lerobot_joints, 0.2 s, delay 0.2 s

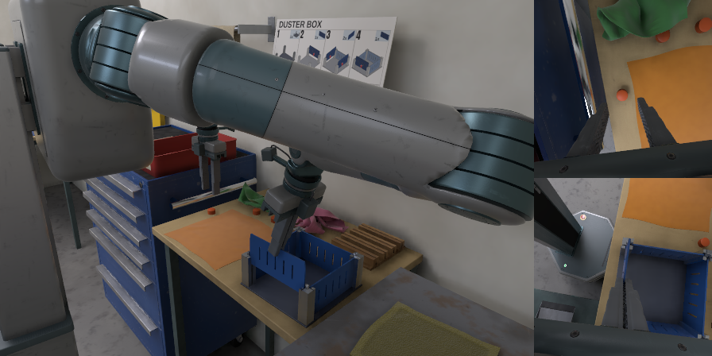R joints 69 61 -100 142 67 -63 -17, 339 -190 991, -6 32 -94, 99 16 -1, 2. L joints 72 60 -102 127 -115 74 -101, 430 300 942, 0 0 -100, 12 -99 0, 50. Torso joints 876. Base. Camera -95 -774 1428, 54 77 -36, 82 -57 1
{"right_j1.pos": 69.5, "right_j2.pos": 61.0, "right_j3.pos": -100.2, "right_j4.pos": 142.0, "right_j5.pos": 67.2, "right_j6.pos": -62.8, "right_j7.pos": -17.1, "right_grip.pos": 2, "left_j1.pos": 71.5, "left_j2.pos": 60.0, "left_j3.pos": -102.1, "left_j4.pos": 127.1, "left_j5.pos": -115.4, "left_j6.pos": 73.7, "left_j7.pos": -101.3, "left_grip.pos": 39, "t1.pos": 876.4, "forward.pos": 0.0, "left.pos": 0.0, "turn_left.pos": 0.0}

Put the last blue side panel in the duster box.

{"right_j1.pos": 65.9, "right_j2.pos": 60.2, "right_j3.pos": -101.4, "right_j4.pos": 139.4, "right_j5.pos": 63.1, "right_j6.pos": -60.7, "right_j7.pos": -17.9, "right_grip.pos": 0, "left_j1.pos": 71.5, "left_j2.pos": 60.0, "left_j3.pos": -102.1, "left_j4.pos": 127.1, "left_j5.pos": -115.4, "left_j6.pos": 73.7, "left_j7.pos": -101.3, "left_grip.pos": 39, "t1.pos": 876.4, "forward.pos": -0.1, "left.pos": 0.0, "turn_left.pos": 0.0}
